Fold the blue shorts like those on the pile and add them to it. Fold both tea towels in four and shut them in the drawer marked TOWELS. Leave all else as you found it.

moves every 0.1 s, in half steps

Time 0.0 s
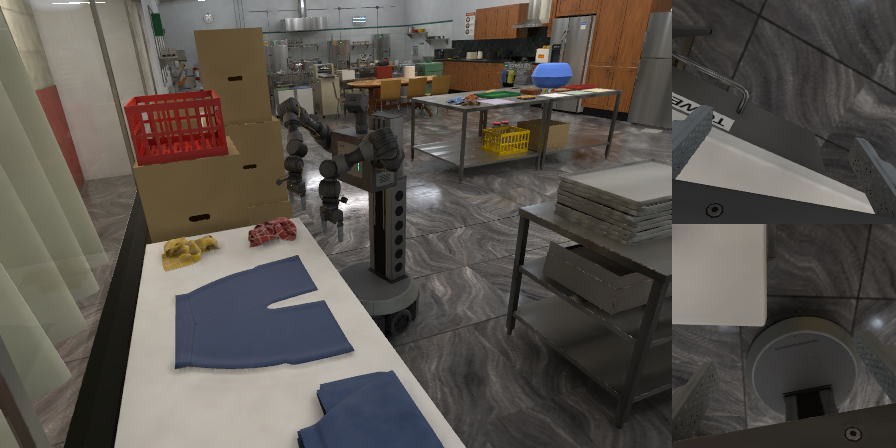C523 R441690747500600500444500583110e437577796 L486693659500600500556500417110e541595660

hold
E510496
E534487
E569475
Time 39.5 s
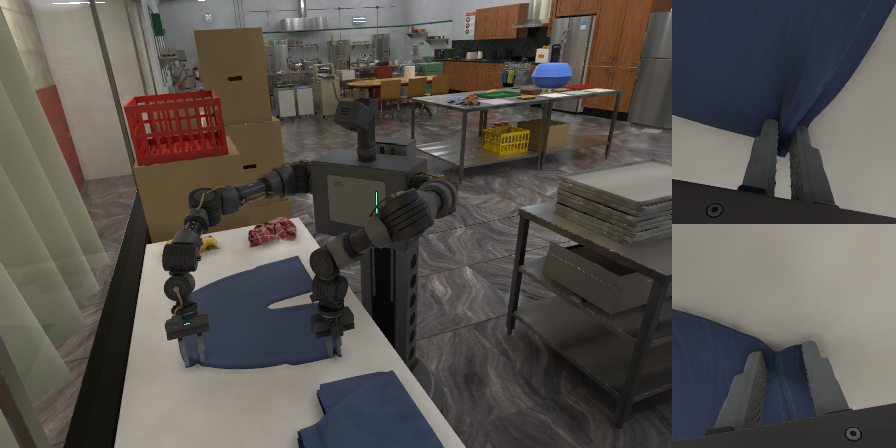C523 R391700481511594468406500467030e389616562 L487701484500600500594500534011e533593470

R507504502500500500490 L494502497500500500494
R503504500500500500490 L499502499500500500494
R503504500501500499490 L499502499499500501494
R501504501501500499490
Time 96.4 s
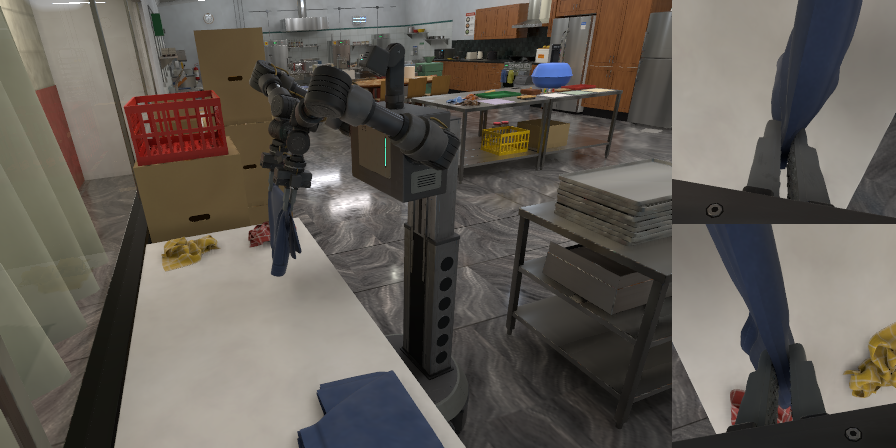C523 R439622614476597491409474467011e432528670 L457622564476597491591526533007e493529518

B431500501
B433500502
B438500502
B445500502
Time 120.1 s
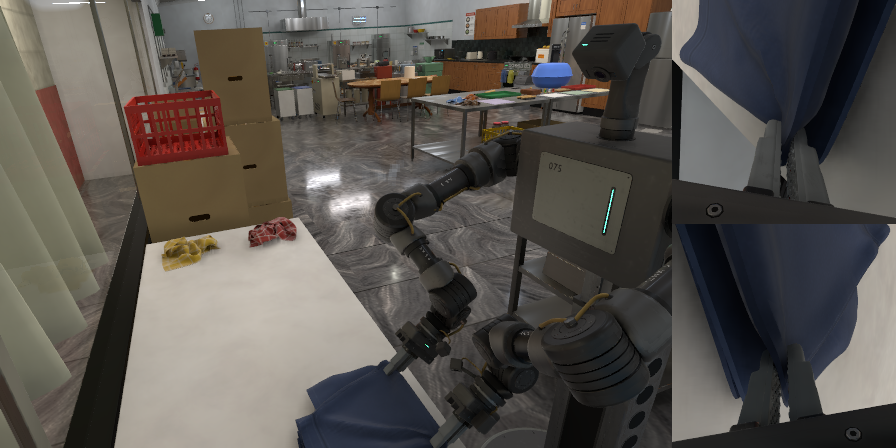C523 R521689449428564474440423478008e530604493 L538689399428564474561576522007e581604364

L502500501
R496496499500500500518 L496496499500500500518
R494494498 L493492497
R494492498
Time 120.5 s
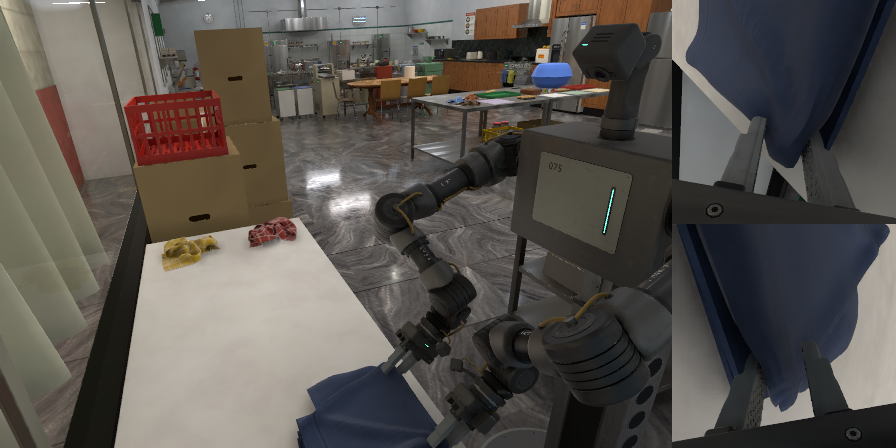C523 R520688449428564473440423478030e530604494 L538688398428564474561576522030e580603364

L496496499
R504498501501500498500 L504498501501500498500
R511496504502500494500 L513496505502500494500
R521494506504500489503e500486494 L524494509504500491503
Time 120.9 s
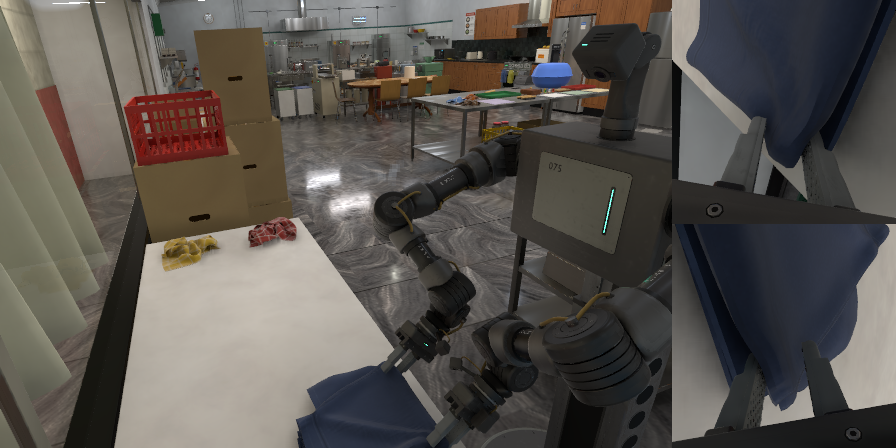C523 R521688450429565474439424477030e529603494 L538688399429566474562575522030e581603363

R531490510506500485500e498472484 L530490512506500485500
R536486512507500481500e498456478 L534486513507500481500e494488504
R539482515509500478500e496442481 L538482513509500478500e482460514
R538474519510500474500e490424487 L539474509508500475500e475432510
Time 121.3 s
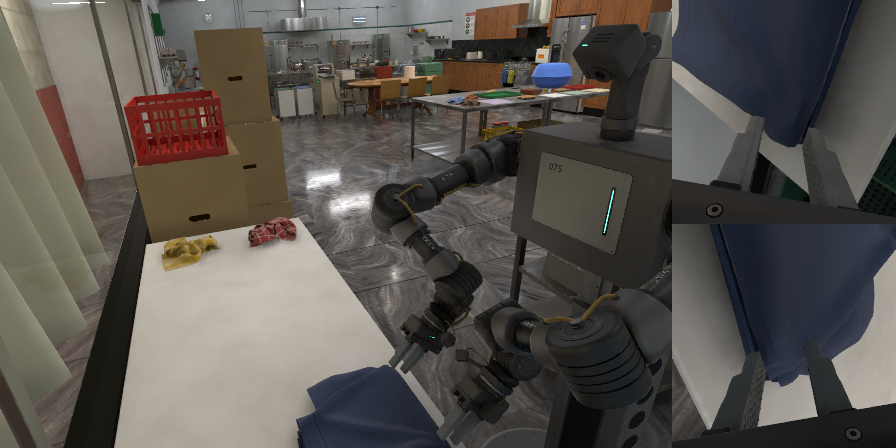C523 R527685452437574477430433474033e528595491 L545685401437575478570567526033e580602363

R530462527511500472500e482410508 L543462500509500471500e481410495
R523452535512500468500e475408537 L544452487510500468500e496398473
R520450538513502466500e472420562 L542450480511500466500e512410453
R516450541512496468503e472432579 L538452474512494468503e524426445
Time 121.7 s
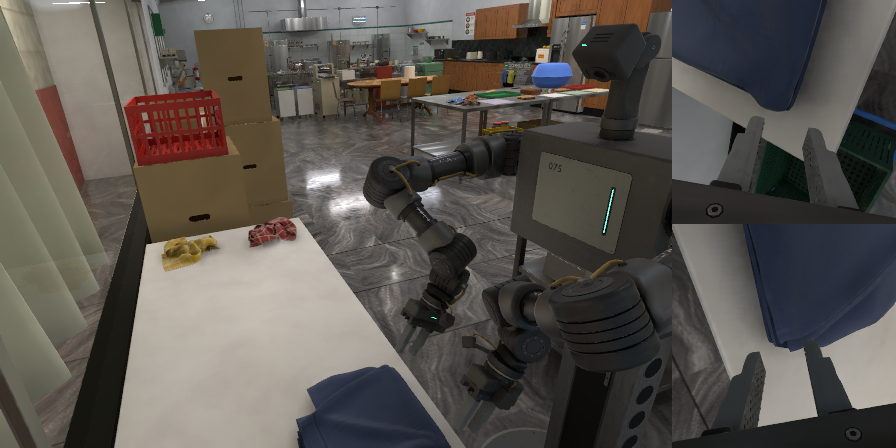C523 R532677458453587484418450470033e524579496 L553677399453587483582550529033e579585359

R510450540512484475500 L533452470514484475500e522424455
R505452543512476481507 L531450465514476482507e523422464
R501452548513472484500 L530452462513472484500e526430465
R497452552512470485504 L530452460513470484504
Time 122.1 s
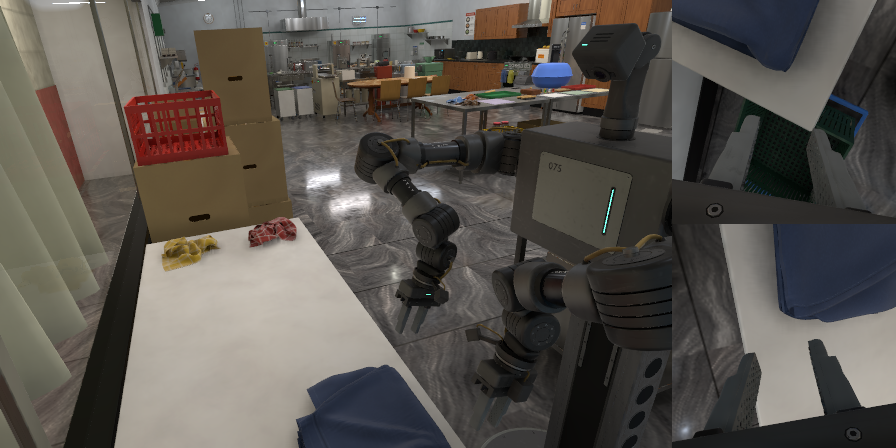C523 R534668466468594486417465456040e520568512 L559668393468594486583535544040e584571351

R494452555512470485500 L531452458512470485500
R490454558512470485504 L530454456512470485504
R489456562512472485500 L528456455512472485500
R482456568512472485504 L527456453512472485504
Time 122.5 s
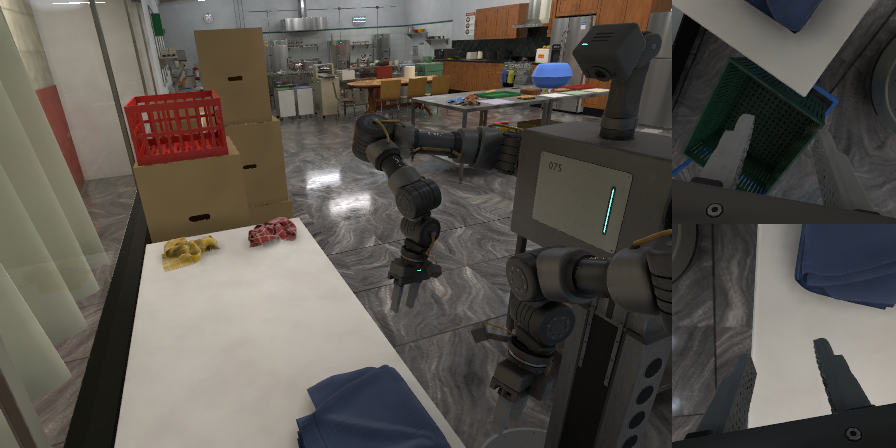C523 R532659478480597489425478437048e520560531 L565659384480597489575522563048e593562341

R479456571512472485500 L526456450512472485500
R475456576512470485504 L525456446512470485504
R472458579512470485500e526466587 L522458442512470485500
R471462575512474485503 L521462446512472485503
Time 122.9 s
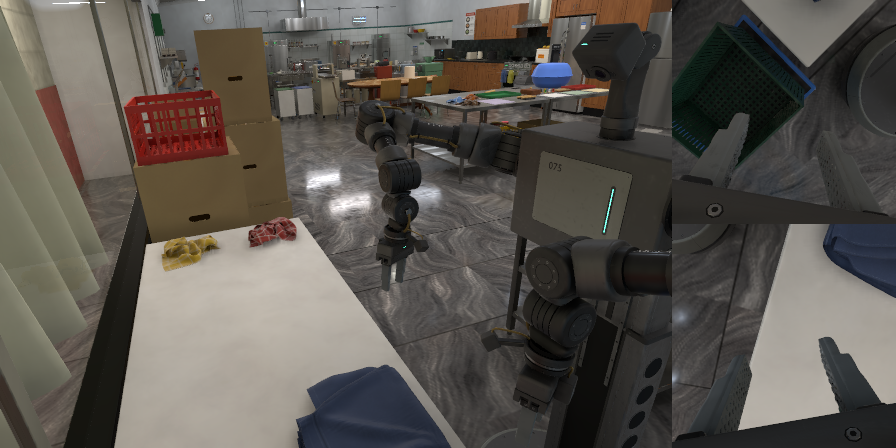C523 R527650492492599494438490422056e524554550 L570650374491599494562510578056e606556332

R472468566511476489500 L517468451510476487500
R475474555510482491500 L512474458506482490500
R481482544507486494500 L509482467505488493500
R487488529504492495500 L504488478504492495500
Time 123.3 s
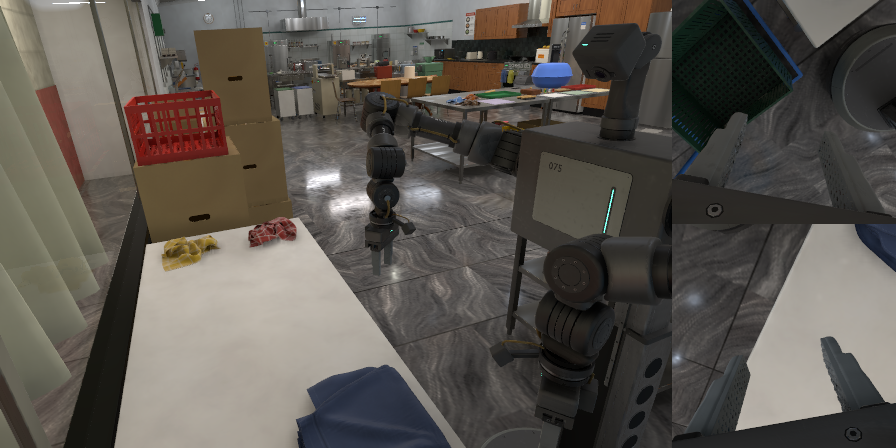C523 R523645503499600499448499414059e528550559 L573645366499600499552501586059e614554327

hold
L501498498500498500500
L500500500
hold
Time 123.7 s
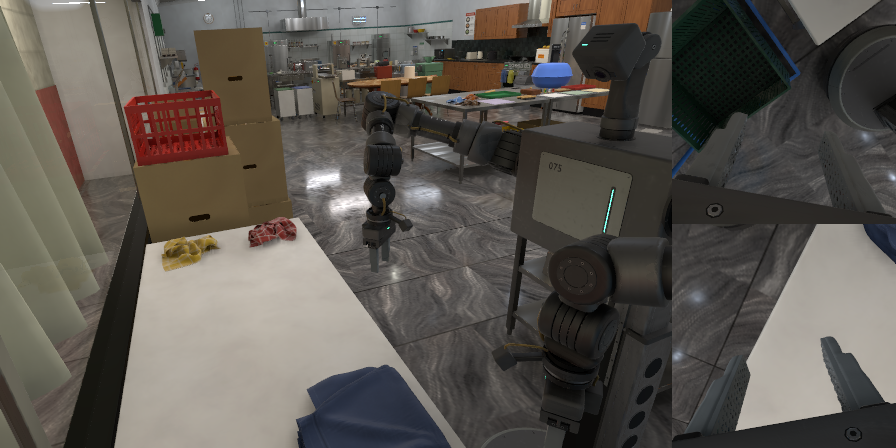C523 R522644505500600500450500414059e528550560 L573644364500600500550500587059e615554326

hold
B500500496
B500500489
B500500480
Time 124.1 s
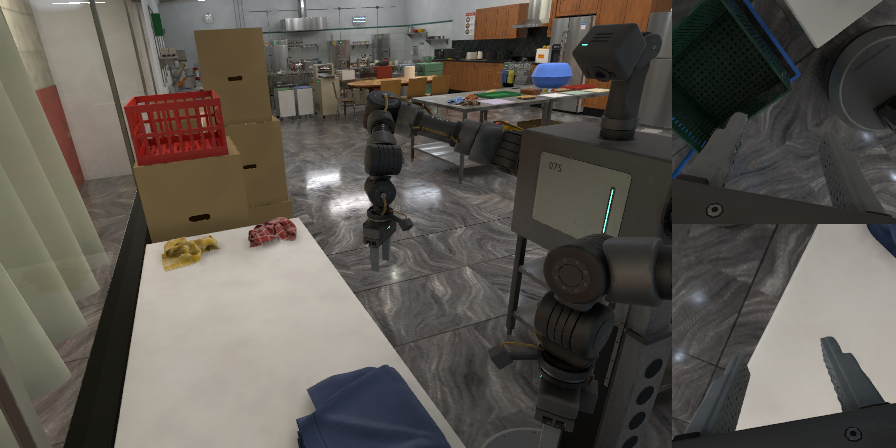C523 R523644507500600500448500415059e529550562 L571644366500600500552500586059e614554327

R499500504 B500500472
B500500464
B500500456
L499500502 B500500448
